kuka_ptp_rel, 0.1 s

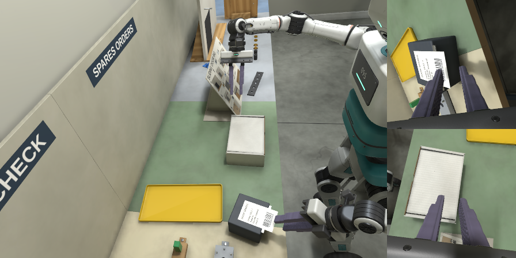R joints 96 30 -80 68 -67 85 -50, 568 -88 240, 0 50 -87, 100 0 0, 27. L joints 89 113 -109 131 -108 31 -84, 396 403 87, 67 -20 -72, -69 21 -70, 30. Torso joints 387. Base. Camera 499 795 891, 23 -69 -69, -97 -18 -14

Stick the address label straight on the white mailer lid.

R: PTP_REL {A1 0.01, A2 0.02, A3 0.00, A4 0.08, A5 -0.01, A6 -0.01, A7 0.06}
L: PTP_REL {A1 -0.06, A2 -0.02, A3 -0.24, A4 0.03, A5 -0.36, A6 -0.23, A7 0.23}
